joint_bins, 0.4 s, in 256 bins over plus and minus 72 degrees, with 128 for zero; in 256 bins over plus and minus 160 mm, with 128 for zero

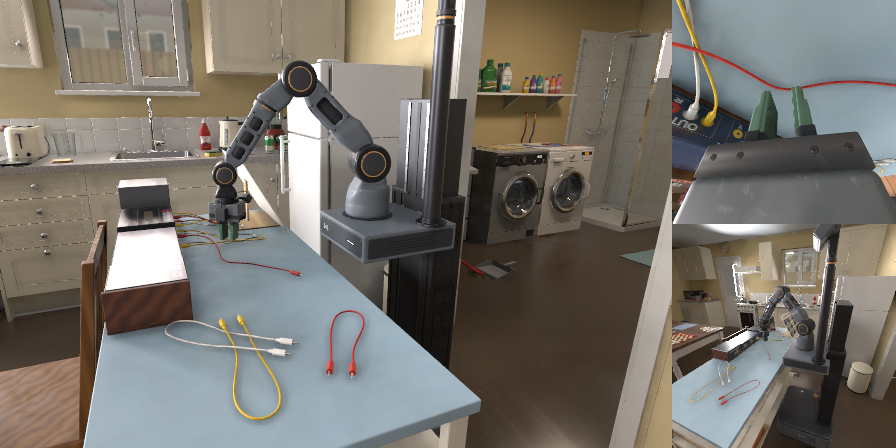R joints 15 35 111 -1 33 -66, 473 -113 77, 0 -1 -100, -79 62 -1, 22. Torso joints 527. Base. Camera 704 1126 472, -41 -87 -28, -90 43 1

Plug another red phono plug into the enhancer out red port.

108 115 154 129 115 95 59 128 128 128 128
